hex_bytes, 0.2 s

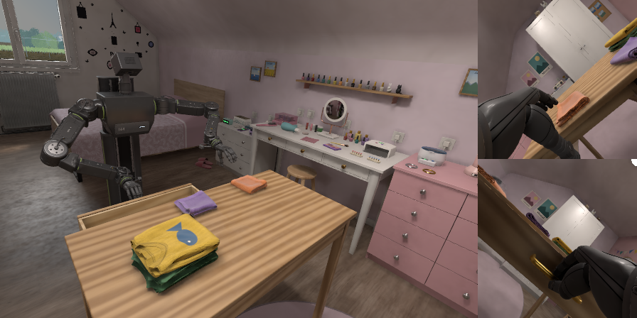R -405 656 1010, 47 71 -53, 48 -70 -52, 3, tips 13 33 104, 16 48 105, 3 48 105, -10 50 102, -23 45 92. L -20 526 1232, 38 82 -43, -54 57 61, 81, tips 12 9 104, 18 -85 106, 3 -87 106, -11 -88 102, -24 -87 87. Base. Camera 1387, 3 37 93, 100 -8 0

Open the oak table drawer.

805777789800800800FFF800800800800800800800800800800800800800800800800800800800800800000800800800800800800800800800800800800800800800800800800
